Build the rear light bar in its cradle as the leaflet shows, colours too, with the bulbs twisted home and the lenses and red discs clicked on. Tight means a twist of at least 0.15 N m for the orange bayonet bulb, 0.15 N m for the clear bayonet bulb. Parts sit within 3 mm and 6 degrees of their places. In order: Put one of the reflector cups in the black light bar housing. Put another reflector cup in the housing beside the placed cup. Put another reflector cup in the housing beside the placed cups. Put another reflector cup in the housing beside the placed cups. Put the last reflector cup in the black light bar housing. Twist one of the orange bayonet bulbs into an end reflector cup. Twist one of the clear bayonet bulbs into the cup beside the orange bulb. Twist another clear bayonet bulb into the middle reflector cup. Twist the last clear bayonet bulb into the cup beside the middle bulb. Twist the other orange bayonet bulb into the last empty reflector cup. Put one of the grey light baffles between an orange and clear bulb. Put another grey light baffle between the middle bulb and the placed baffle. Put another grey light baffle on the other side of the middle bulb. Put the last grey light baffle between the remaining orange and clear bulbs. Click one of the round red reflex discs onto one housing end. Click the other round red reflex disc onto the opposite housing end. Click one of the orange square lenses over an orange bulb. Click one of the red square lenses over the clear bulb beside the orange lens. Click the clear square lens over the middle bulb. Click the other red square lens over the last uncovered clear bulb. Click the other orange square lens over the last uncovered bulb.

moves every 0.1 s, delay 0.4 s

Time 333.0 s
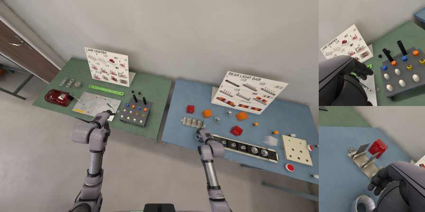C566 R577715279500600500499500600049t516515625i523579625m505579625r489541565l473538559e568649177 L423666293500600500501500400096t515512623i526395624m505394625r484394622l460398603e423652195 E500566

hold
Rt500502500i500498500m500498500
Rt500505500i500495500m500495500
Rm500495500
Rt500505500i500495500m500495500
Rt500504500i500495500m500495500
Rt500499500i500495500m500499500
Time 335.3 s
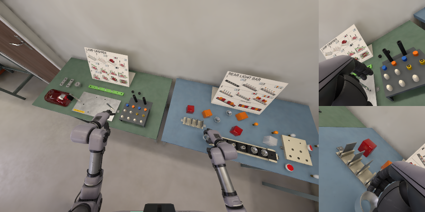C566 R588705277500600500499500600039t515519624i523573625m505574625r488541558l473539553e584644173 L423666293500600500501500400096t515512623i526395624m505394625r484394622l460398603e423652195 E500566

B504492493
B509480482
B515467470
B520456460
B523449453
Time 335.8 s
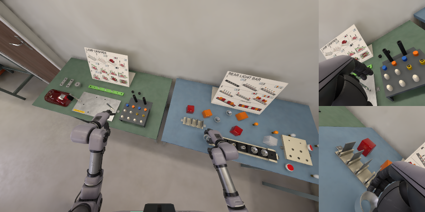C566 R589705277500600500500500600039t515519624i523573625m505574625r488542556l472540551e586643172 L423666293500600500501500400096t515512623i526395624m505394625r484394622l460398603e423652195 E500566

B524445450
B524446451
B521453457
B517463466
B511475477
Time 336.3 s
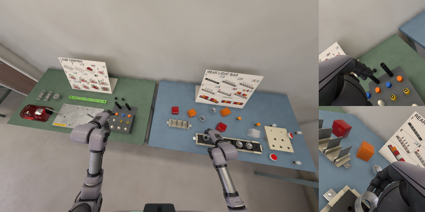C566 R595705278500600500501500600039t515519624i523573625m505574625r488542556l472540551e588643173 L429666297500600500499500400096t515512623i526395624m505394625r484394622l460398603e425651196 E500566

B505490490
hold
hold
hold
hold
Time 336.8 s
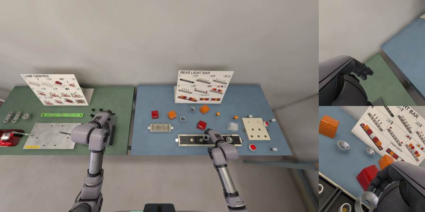C566 R590704279500600500500500600039t515519624i523573625m505574625r488542556l472540551e586642174 L424665296500600500500500400096t515512623i526395624m505394625r484394622l460398603e423651197 E500566

hold
hold
R507500499
R515500497
R524502494
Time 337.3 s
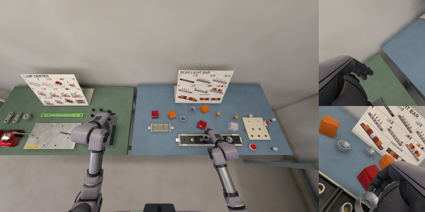C566 R589704278500600500500500600039t515519624i523573625m505574625r488542556l472540551e586642174 L423665295500600500501500400096t515512623i526395624m505394625r484394622l460398603e423651197 E500566

R528505493t502511498r500501500l500501500
R522509495
R511511498
R503509499
hold
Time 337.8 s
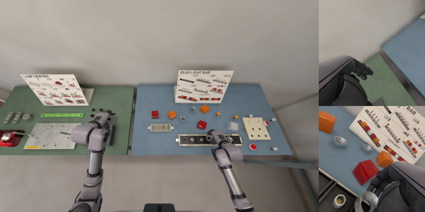C566 R596704277500600500499500600039t515519624i523573625m505574625r488542556l472540551e593639173 L423665295500600500501500400096t515512623i526395624m505394625r484394622l460398603e423651197 E500566

hold
hold
R499500500
hold
R500502500
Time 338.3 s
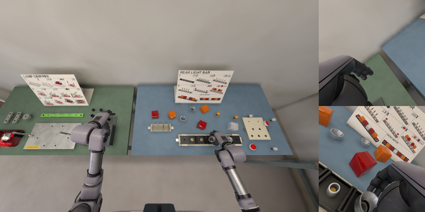C566 R601708276500600500500500600039t516520624i523574625m505574625r488543556l472540551e598636174 L423665295500600500501500400096t515512623i526395624m505394625r484394622l460398603e423651197 E500566

R500505500
R499508500
R500510500
R500511500
R500511501
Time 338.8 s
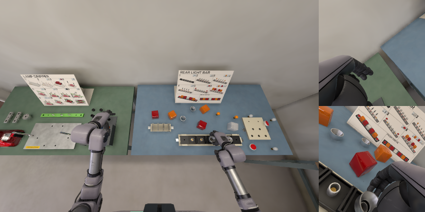C566 R600709276500600500500500600039t516520624i523574625m505574625r488543556l472540551e597636174 L423665295500600500501500400096t515512623i526395624m505394625r484394622l460398603e423651197 E500566

R500508500
hold
R500501500
hold
hold
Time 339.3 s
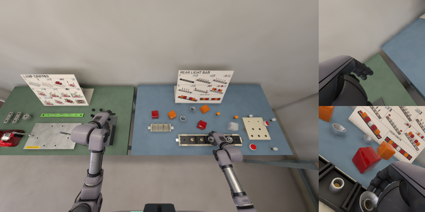C566 R600714276500600500500500600039t516519624i523573625m505573625r488543556l472540551e594639175 L423665295500600500501500400096t515512623i526395624m505394625r484394622l460398603e423651197 E500566

Rt500505499i500497499m500497499
Rt501500500i500499500m500499500
Rt500499500i500501500m500501500
hold
Rt499500500i500502500m500502500
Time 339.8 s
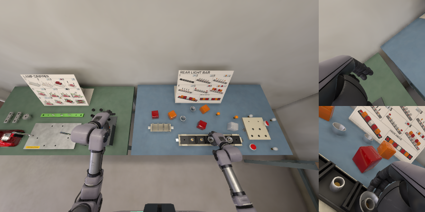C566 R600715276500600500500500600039t516519624i523573625m505574625r488543556l472540551e593639175 L423665295500600500501500400096t515512623i526395624m505394625r484394622l460398603e423651197 E500566

Rt500499500
Rt500495500i500505500m500505500
Rt500494500i501506500m500507500r500498505l500498504
Rr500499505l501497505
Ri500503500r500499505l501498506
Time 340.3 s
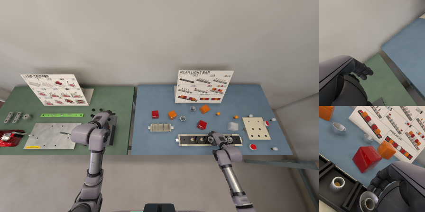C566 R600715276500600500500500600043t516517624i523575625m505575625r488543556l472540551e593639175 L423665295500600500501500400096t515512623i526395624m505394625r484394622l460398603e423651197 E500566

Rr500499505l500499504
Rr500499505l500500503
R500495500
R500486500l500500501
R499475503
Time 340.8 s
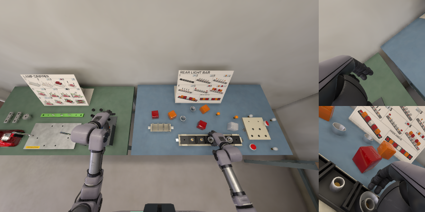C566 R600715276500600500500500600056t515511624i524582625m505582625r488541561l473538557e593639175 L423665295500600500501500400096t515512623i526395624m505394625r484394622l460398603e423651197 E500566

R497464509500499500500
R492467522500497500500
R486483537500495500500
R480495549500494500500
R477499553500494500500
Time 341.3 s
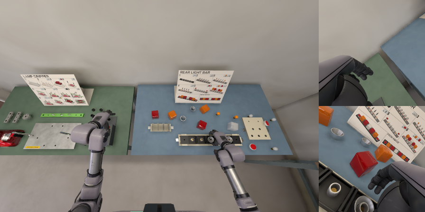C566 R600707277500600500499500600056t515511624i524582625m505582625r489540566l473538559e596637174 L423665295500600500501500400096t515512623i526395624m505394625r484394622l460398603e423651197 E500566

R478499553500494500500
R479500553500494500500
R480500551500495500500
R479499550500495500500
R479499551500494500500
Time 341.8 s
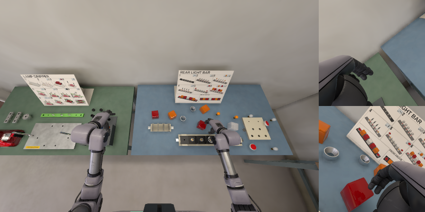C566 R591700299500600500490500600056t515511624i524582625m505582625r489540566l473537559e589646191 L423665295500600500501500400096t515512623i526395624m505394625r484394622l460398603e424651197 E500566

R479500552500494500500
R481504548501495499500
R483512543501495499500
R488518529
R495521514500499500500
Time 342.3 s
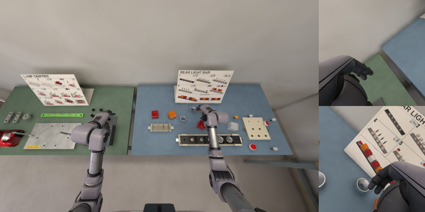C566 R580700326500600499479500598056t515511624i524582625m505582625r489540566l473538559e573650221 L423665295500600500501500400096t515512623i526395624m505394625r484394622l460398603e424651197 E500566

R499518502
R501509498501500500500
hold
hold
hold
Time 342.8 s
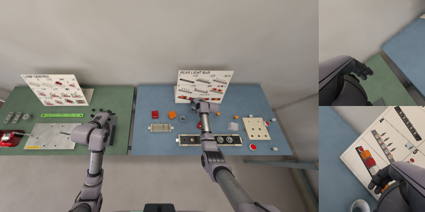C566 R573708342500600499473501596056t515511624i524582625m505583625r489540566l473538559e565645242 L423665295500600500501500400096t515512623i526395624m505394625r484394622l460398603e424651197 E500566

R501505500t500501500m500499500
R502510501t500506500i500497500m500497500
R502513501t500502500i500499500m500499500
R501515501t500502500i500498500m500499500
R500514500t500499500m500499500
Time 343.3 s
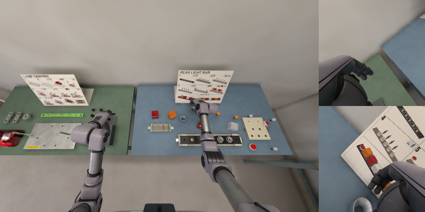C566 R574709342500600500474500596056t515511624i524582625m505583625r489540566l473538559e565645242 L423665295500600500501500400096t515512623i526395624m505394625r484394622l460398603e423651197 E500566

R500510500
R500505500
R500502500
hold
hold
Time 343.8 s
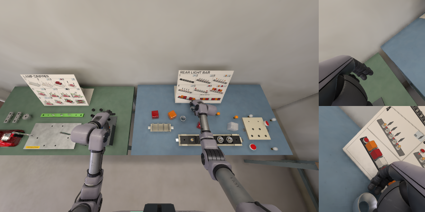C566 R574716342500600500474500596051t515514624i523580625m505580625r489540566l473538559e565644244 L423665295500600500501500400096t515512623i526395624m505394625r484394622l460398603e423651197 E500566

Rt500502500i500498500m500498500
Rt500505500i500495500m500495500
Rm500495500
Rt500504500i500495500m500495500
Rt500504500i500496500m500495500
Rt500499500i500499500m500495500
Rt500502500m500499500
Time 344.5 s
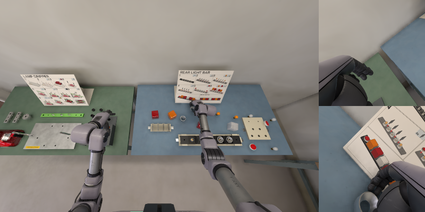C566 R574717342500600500474500596047t515515624i523578625m505578625r489540566l473538559e565644245 L423665295500600500501500400096t515512623i526395624m505394625r484394622l460398603e423651197 E500566

Rt500507499i500498500m500498499r500500499l500500499
Rt501513498i500495499m500497498r500500497l500500497
Rm500495498
R500499500t501512498i499493499m500493498r500500497
R500492500r500500497l500500498
R500483499l500500498
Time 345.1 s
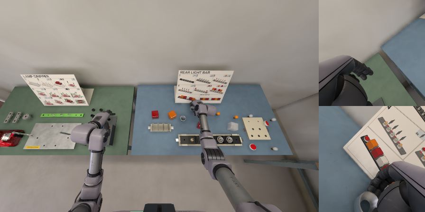C566 R574717342500600500474500596041t515517625i523574625m505573626r489540566l473538559e565644245 L423665295500600500501500400096t515512623i526395624m505394625r484394622l460398603e423651197 E500566

R501470495m500494499r500500497l500500498
R502462488l500501498
R504469473500499500500r500501497l500501498
R505479458500498500500
R506492450499498500500r500501498l500501498
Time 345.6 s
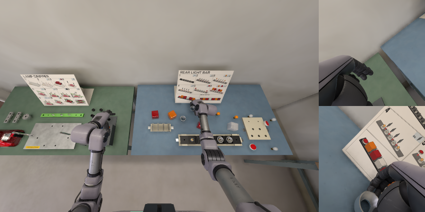C566 R574714342500600500474500596039t515519624i523573625m505572625r489540561l473538555e565645243 L423665295500600500501500400096t515512623i526395624m505394625r484394622l460398603e423651197 E500566

R507498447499498500500
R506501447499497501500
R506501447r500501499l500501499
R507500447500498501500
R507500446500498500500
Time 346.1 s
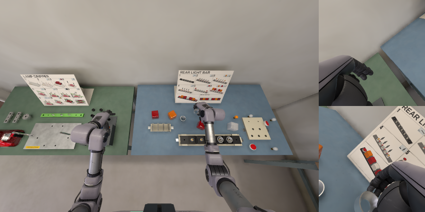C566 R576700326501600501472500596039t515519624i523573625m505572626r488542557l473539552e570650224 L423665295500600500501500400096t515512623i526395624m505394625r484394622l460398603e423651197 E500566

R507501446499498500500
R506502449499498501500
R506508454500498501500
R505515462500498500500
R502519476
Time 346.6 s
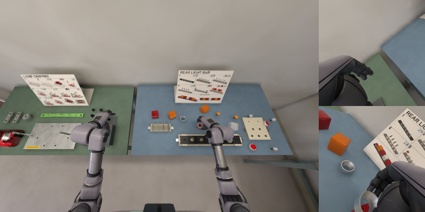C566 R580700298501600501468500595039t515519624i523573625m505572626r488543556l472540551e581649195 L423665295500600500501500400096t515512623i526395624m505394625r484394622l460398603e423651197 E500566

R501518490
R501511498
hold
R500500500
hold
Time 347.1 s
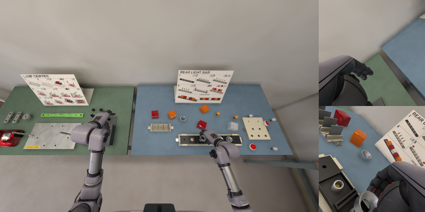C566 R582705276501600500465500594039t515519624i523573625m505572626r488543556l472540551e589641175 L423665295500600500501500400096t515512623i526395624m505394625r484394622l460398603e423651198 E500566

hold
hold
R500504500500500501500
R500508500
R500510500
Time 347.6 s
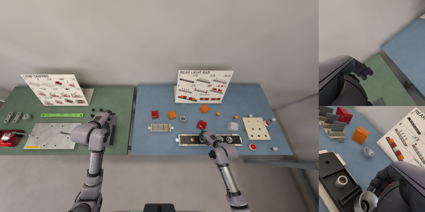C566 R583708276501600500465500594039t515519624i523573625m505572626r488543556l472540551e588641175 L423665295500600500501500400096t515512623i526395624m505394625r484394622l460398603e423651197 E500566

R499510500
R499510500
R500509500
R500506500
hold
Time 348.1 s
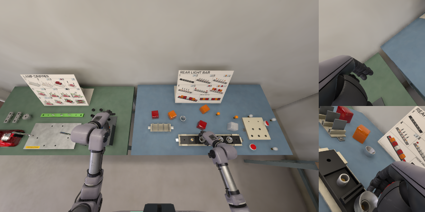C566 R583711276500600500465500594039t515519624i523573625m505572626r488543556l472540551e588642176 L423665295500600500501500400096t515512623i526395624m505394625r484394622l460398603e423651197 E500566

hold
hold
R500500500t500506499i500497499m500497499
Rt500501500i500499500m500499500
Rt500499500i500501500m500501500
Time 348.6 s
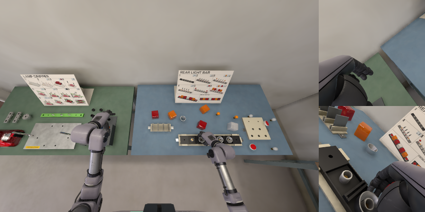C566 R582715276500600500465500594039t515519624i523573625m505572626r488543556l472540551e586643176 L423665295500600500501500400096t515512623i526395624m505394625r484394622l460398603e423651197 E500566

Ri500501500m500501500
Rt500499500i500501500m500502500
Ri500502500
Rt500495500i500505500m500506500
Rt500494500i501507500m500509500r500498505l500499504
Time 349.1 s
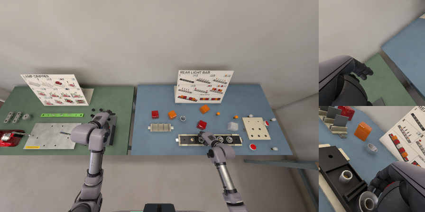C566 R582715276500600500465500594042t515517624i523574625m505573626r488543556l472540551e586643176 L423665295500600500501500400096t515512623i526395624m505394625r484394622l460398603e423651197 E500566

Rm500507500r500499505l501497505
Rt500498500r500500506l501498506
Rr500499506l500499505
hold
R500495500r500499503l500500502
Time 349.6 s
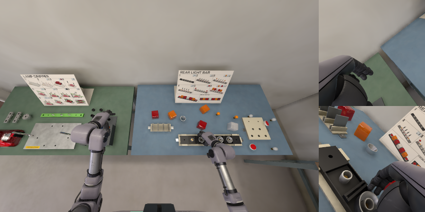C566 R582715276500600500465500594054t515512624i524580625m505581626r488541558l472539553e586643176 L423665295500600500501500400096t515512623i526395624m505394625r484394622l460398603e423651197 E500566

R500487500
R496479506500499500500
R489474516499498500500
R480478528500497500500
R472489538500496500500
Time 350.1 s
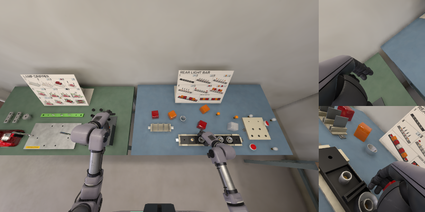C566 R582713276500600500465500594056t515511624i524582625m505582626r489540565l473538559e586643176 L423665295500600500501500400096t515512623i526395624m505394625r484394622l460398603e423651197 E500566

R468498543500495500500
R466500545500495500500
R467499545500495500500
R468499544500495500500
R469501543500495500500
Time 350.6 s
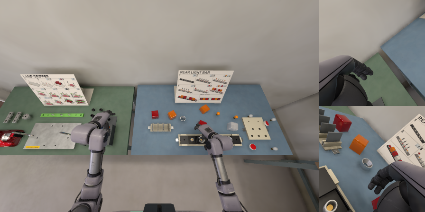C566 R573704289500600500461500592056t515511624i524582625m505582626r489540566l473537559e579648185 L423665295500600500501500400096t515512623i526395624m505394625r484394622l460398603e423651198 E500566

R469503542500495500500
R475507533500496500500
R485513519
R495514506
hold
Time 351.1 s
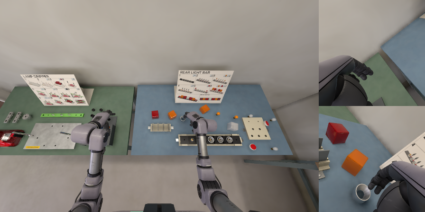C566 R556704312499600500452500588056t515511624i524582625m505582626r489540566l473537559e559653210 L423665295500600500501500400096t515512623i526395624m505394625r484394622l460398603e424651197 E500566

hold
hold
hold
R500505500m500499500
R500510500501499500500t500505500i500498500m500497499
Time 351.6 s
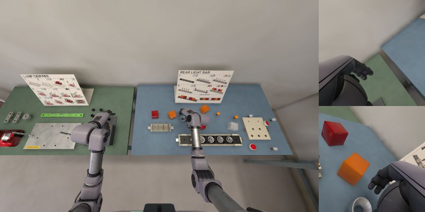C566 R550709319500600499450500586056t515511624i524582625m505582626r489540566l473537559e552652221 L423665295500600500501500400096t515512623i526395624m505394625r484394622l460398603e423651198 E500566

R500514500t500502500i500499500m500498500
R501515500t500502500i500499500m500499500
R501514500t500506500i500496500m500497500r500500499l500500499
R500511500t500501500i500499500m500499500r500500501l500500501
Rt500499500
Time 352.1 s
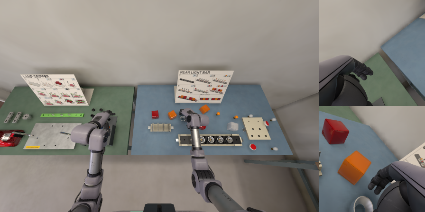C566 R550712319499600500449500586053t515513624i524581625m505581625r489540566l473537559e553652221 L423665295500600500501500400096t515512623i526395624m505394625r484394622l460398603e423651197 E500566

R499502500m500501500r500500501l500500501
hold
hold
Rt500502500i500498500m500498500
Rt500505500i500495500m500495500
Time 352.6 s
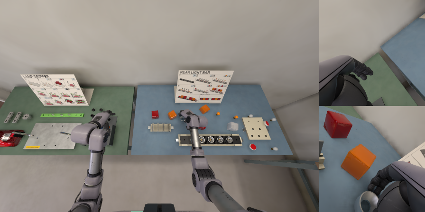C566 R550717319500600500449499586050t515514624i523579625m505579625r489540566l473537560e553652222 L423665295500600500501500400096t515512623i526395624m505394625r484394622l460398603e423651197 E500566

Rt500505500m500495500
Rt500505500i500495500m500495500
Rt500504500i500495500m500495500
Rt500499500i500495500m500500499
Rt500503500i500499500m500499500
Rt501508498i500499499m500497499r500500498l500500498
Rt501513498i500497499m500495499r500500497
Rt501509499m500496499r500500497l500500497
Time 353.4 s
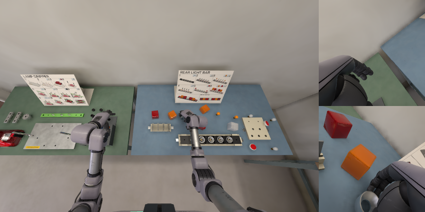C566 R550717319500600500449499586041t515518625i523573626m505574626r489540566l473537560e553652222 L423665295500600500501500400096t515512623i526395624m505394625r484394622l460398603e423651197 E500566

R500499500t500508499m500495499r500500497
R500492500r500500497l500500498
R501483499t500509499r500500497l500500498
R502472496500501499500r500500497l500500498
R504466489i500495500m500494499r500501497l500500498
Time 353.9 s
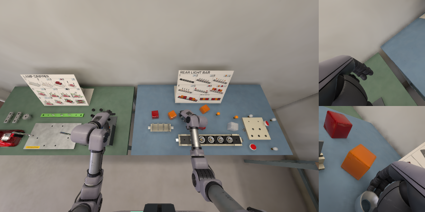C566 R550717319500600500449499586039t515519624i523573625m505574625r489540563l473537557e553652222 L423665295500600500501500400096t515512623i526395624m505394625r484394622l460398603e423651197 E500566

R507475474500503500500t501510498m500494498l500501498
R513490459499505500500t501511498i500495499r500501498l500501498
R516499451499506500500t501512498i500495499m500493498r500501498l500501498
R516501451500506500500l500501498
R516501452500505500500r500501499
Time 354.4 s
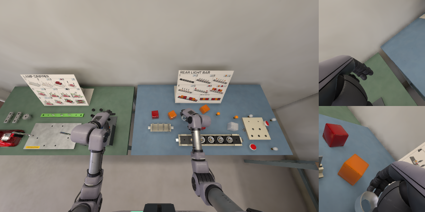C566 R551705316500600501450499587039t515519625i523573626m505574626r488541558l473538554e553653218 L423665295500600500501500400096t515512623i526395624m505394625r484394622l460398603e423651197 E500566

R516501451499505500500
R515502454499505500500
R513504458500505500500
R509509472500504500500
R505514485
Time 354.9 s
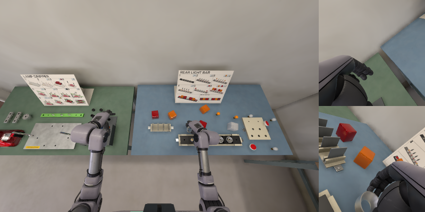C566 R559704291501600501459500591039t515519624i523573625m505573625r488542556l472539551e558653192 L423665295500600500501500400096t515512623i526395624m505394625r484394622l460398603e423651197 E500566

R501510496
hold
hold
hold
R501504501
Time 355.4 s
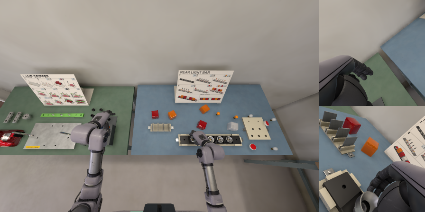C566 R564708276501600500466500594039t515519624i523573625m505573625r488543556l472539551e564647174 L423665295500600500501500400096t515512623i526395624m505394625r484394622l460398603e423651198 E500566

R501508501499500501500
R500510501
R500510500
R500510500
R500510500
R500506500
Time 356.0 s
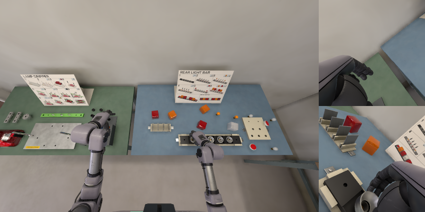C566 R564710276500600500465500594039t515519624i523573625m505573625r488543556l472539551e564648175 L423665295500600500501500400096t515512623i526395624m505394625r484394622l460398603e423651197 E500566

hold
hold
Rt501506499i500497499m500497499
Rt500499500i500499500m500499500
Ri500501500m500501500
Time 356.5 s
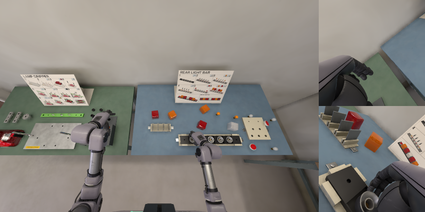C566 R564715276500600499465501594039t515519624i523573625m505573625r488543556l472539551e564648176 L423665295500600500501500400096t515512623i526395624m505394625r484394622l460398603e423651197 E500566

hold
Rt500500499i500502500m500502500
Rt500499500i500502500m500502500
Rt500495500i500505500m500506500
Rt500496500i500505500m500506500r500498505l500499504
Rt500498500r500499505l500498505
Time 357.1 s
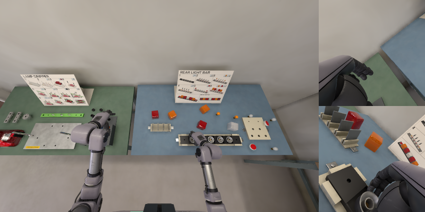C566 R564715276500600499465501594042t515517625i523574625m505574625r488543556l472539551e564648176 L423665295500600500501500400096t515512623i526395624m505394625r484394622l460398603e423651197 E500566

Rr500499505l500498505
R500498500m500499500r500499505l500500504
R500493500m500499500r500499505l500500503
R500487500
R500481500l500500501
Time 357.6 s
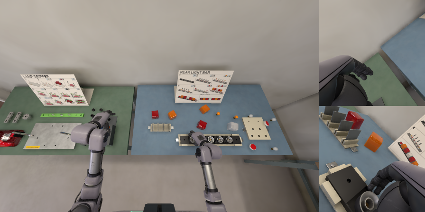C566 R564715276500600499465500594052t515513624i523579625m505581625r488541560l473538554e564648176 L423665295500600500501500400096t515512623i526395624m505394625r484394622l460398603e423651197 E500566

R500480501
R500483501
R500490500
hold
R500499500
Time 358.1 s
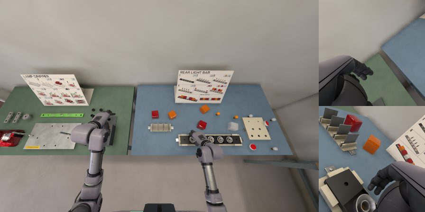C566 R564710276500600499465500594051t515513624i523580625m505580625r489540566l473537559e564648175 L423665295500600500501500400096t515512623i526395624m505394625r484394622l460398603e423651197 E500566

R500500500
hold
B501497500
B503488500
B506474500
B510460500
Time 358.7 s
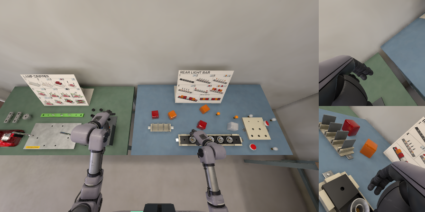C566 R564705276500600499466500594051t515513624i523580625m505580625r489540566l473538559e565647174 L423665295500600500501500400096t515512623i526395624m505394625r484394622l460398603e423651197 E500566

B513450500
B514443500
B515439500
B515440500
B514447500
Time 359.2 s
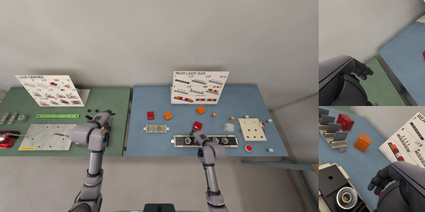C565 R565702277500600499467501594051t515513624i523580625m505580625r489540566l473538559e562645175 L424663299500600500499500400096t515512623i526395624m505394625r484394622l460398603e420648201 E500566

B511456500
B508467500
B505480500
hold
hold
